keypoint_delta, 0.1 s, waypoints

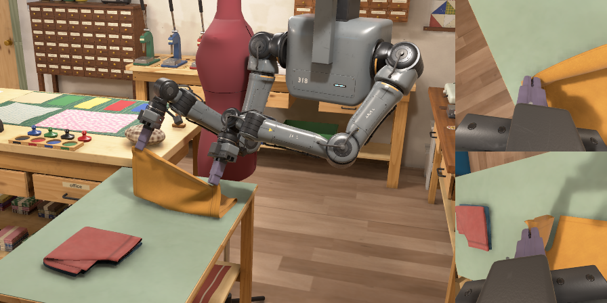R -286 600 1673, -40 87 -28, 13 36 93, 2. L -38 673 1555, -31 82 -49, -60 24 77, 2. Base. Camera 795, 0 35 94, 100 -1 0

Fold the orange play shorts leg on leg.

R508504517500502504499499496 L505502510503499497498502504 B500500500
